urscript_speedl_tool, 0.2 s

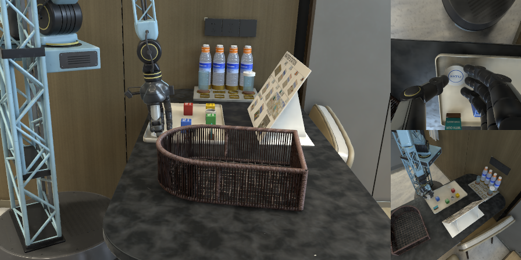R -112 485 1394, 12 99 2, 2 -2 100, 36, tips 0 -28 175, 30 25 178, 0 31 178, -30 23 178. Base. Camera 523, 1 33 94, 100 -2 0

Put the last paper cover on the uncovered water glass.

speedl(in_tool([-0.001, -0.002, -0.010, 0.00, 0.00, 0.00]), a=5)
rq_move(221)
set_thumb([0.000, 0.006, 0.003])
set_index([0.000, 0.000, 0.000])
set_middle([0.000, -0.007, -0.001])
set_ring([0.000, 0.000, 0.000])
set_base([0.000, 0.000, 0.00])
